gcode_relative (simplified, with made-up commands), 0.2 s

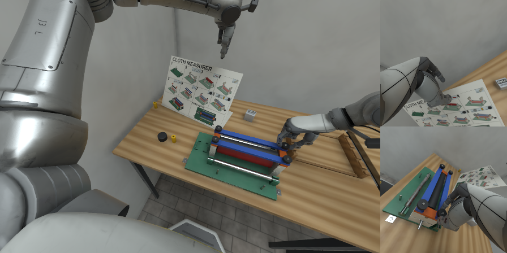R 516 -206 140, 0 -1 -100, 12 99 -1, 9, tips 16 33 134, 19 69 135, 7 48 68, -11 47 60. L 765 107 341, 0 0 -100, -100 -1 0, 24, tips 14 -23 134, 16 -79 136, 7 -47 80, -11 -43 71. Base. Camera 131 27 542, 64 24 -73, 35 -94 0

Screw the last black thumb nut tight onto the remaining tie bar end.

T1 G91 G1 X0.0 Y0.0 Z0.0 A0.2 B0.2 C-10.3 S0.0
T2 G91 G1 X0.1 Y0.3 Z-0.1 A0.0 B0.0 C0.0 S23.7
